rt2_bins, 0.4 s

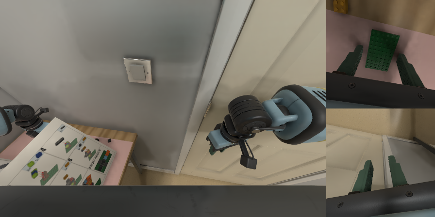R 318 -199 171, 0 0 -100, -26 96 0, 30. L 450 597 19, 0 0 -100, -16 -99 0, 64. Base. Head 0 48. Camera 147 0 591, 67 0 -74, 0 -100 0

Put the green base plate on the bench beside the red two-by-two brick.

0 128 128 128 128 128 128 186 128 128 121 128 128 128 107 128 128 128 128 128
